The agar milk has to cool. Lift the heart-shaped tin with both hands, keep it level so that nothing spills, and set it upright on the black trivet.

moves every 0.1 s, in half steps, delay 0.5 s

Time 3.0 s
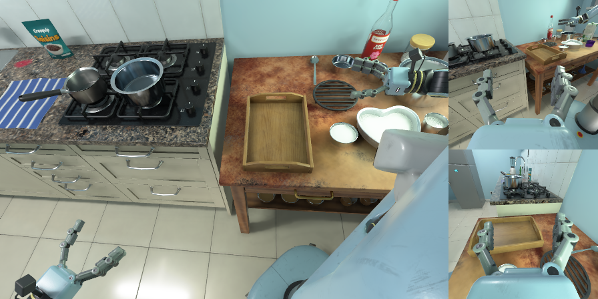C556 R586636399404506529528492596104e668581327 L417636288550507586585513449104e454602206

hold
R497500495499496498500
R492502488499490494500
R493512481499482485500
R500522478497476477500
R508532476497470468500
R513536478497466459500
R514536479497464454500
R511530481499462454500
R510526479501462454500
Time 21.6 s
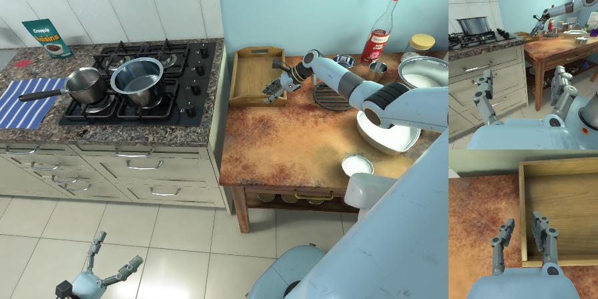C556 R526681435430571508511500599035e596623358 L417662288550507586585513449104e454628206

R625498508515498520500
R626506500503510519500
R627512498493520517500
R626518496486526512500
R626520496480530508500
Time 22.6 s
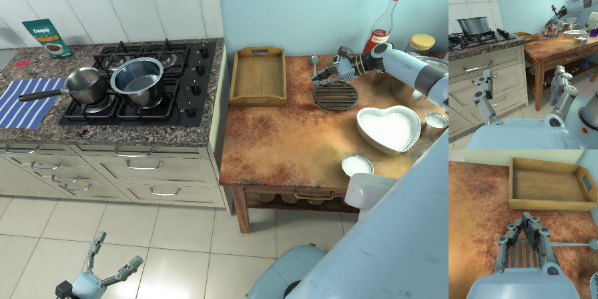C556 R576670437418554520515486598000e640618351 L417662288550507586585513449104e454628206

R502514504499502498500
hold
hold
hold
hold
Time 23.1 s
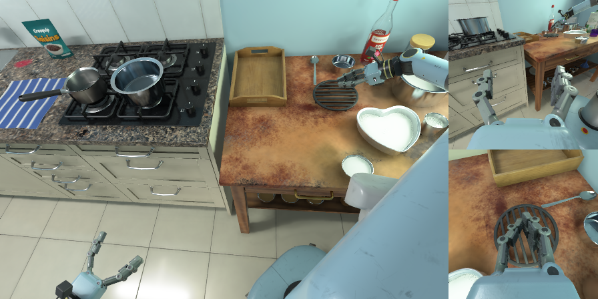C556 R598677438423557529535500594000e648613348 L417662288550507586585513449104e454628206

hold
R503500501
hold
R500500500
hold
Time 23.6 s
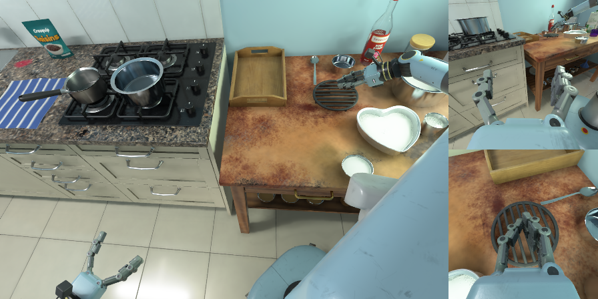C556 R599678439423557529536500593000e647614349 L417662288550507586585513449104e454628206

hold
R496512502
R493522504
R489528505
R490528507
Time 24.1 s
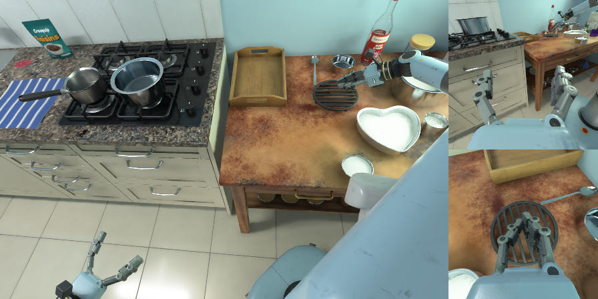C556 R599679439423557529535500594000e646614349 L417662288550507586585513449104e454628206

R490530507
R491526505
R495516503
hold
hold
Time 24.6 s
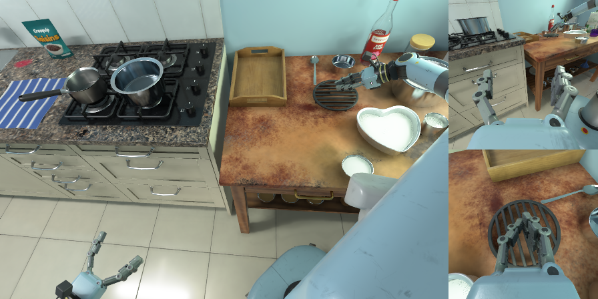C556 R598682440423557529535500594000e642616350 L417662288550507586585513449104e454628206

hold
R493512490
R485512483
R471514470
R466514464
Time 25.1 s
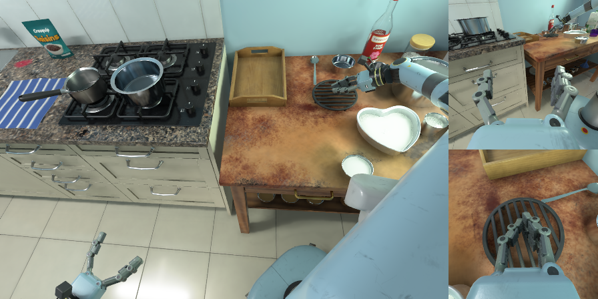C556 R596686441423557530535499594000e635618353 L417662287550507586585513449104e454628206

R455514451
R446514442
R440514436 L501500502
R439516434
R440516436
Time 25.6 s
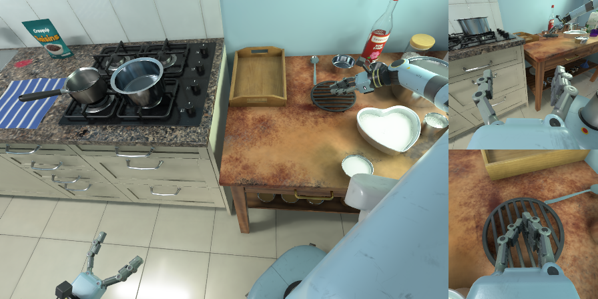C556 R593686439424557530536498593000e639619350 L417662288550507586585513449104e454628206

R439516437
R436516441
R434516442
R431518445
R429518449
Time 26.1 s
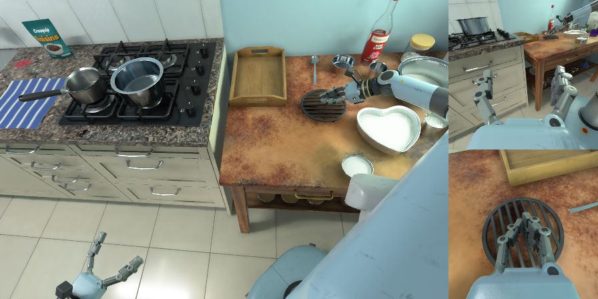C556 R580686426424557531536497593000e647622339 L417662287550507586585513449104e454628206

R425518455
R424518461
R420520467
R417520470
R417520475
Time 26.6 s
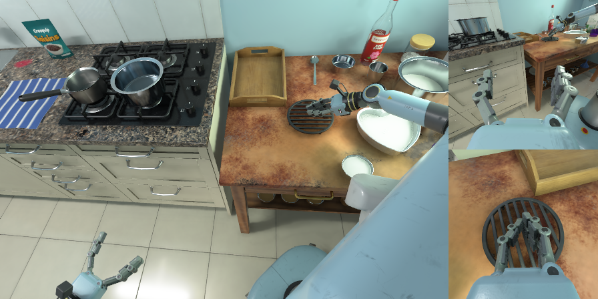C556 R564686413424557531536497593000e646627331 L417662288550507586585513449104e454628206

R417520479
R418520484
R417522487
R416522489
R418522490
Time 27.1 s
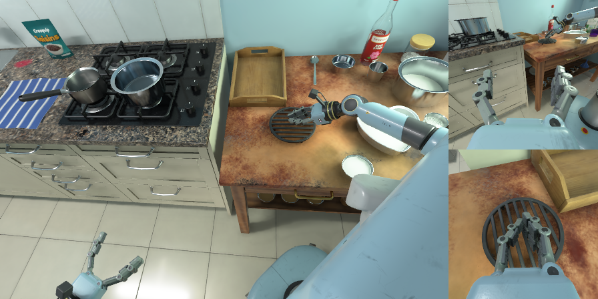C556 R545686405424557531536497593000e635636324 L417662287550507586585513449104e454628206

R430522491
R442522492
R456522493
R466522495
R482522496495498498500
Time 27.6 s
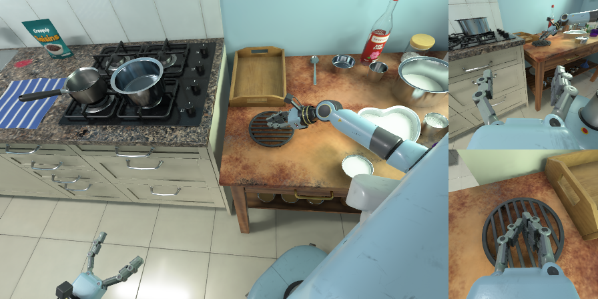C556 R524685402424556531536497593000e616643321 L417662287550507586585513449104e454628206

hold
hold
R496506497496500500500
R496488497
R495466496 L498500501
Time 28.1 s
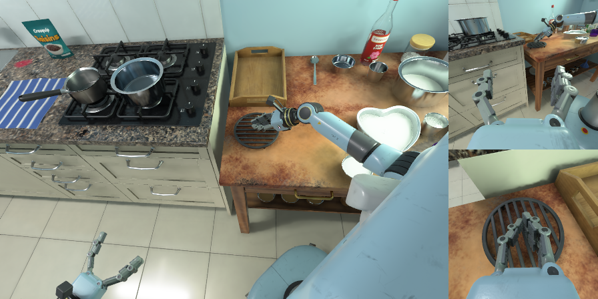C556 R511685402423556531536498593000e603645321 L417662287550507586585513449104e454628206

R504446500500498500500
R538450503498492492500
R573464510494484485534
R602484515494478479500
R620500515493474477500
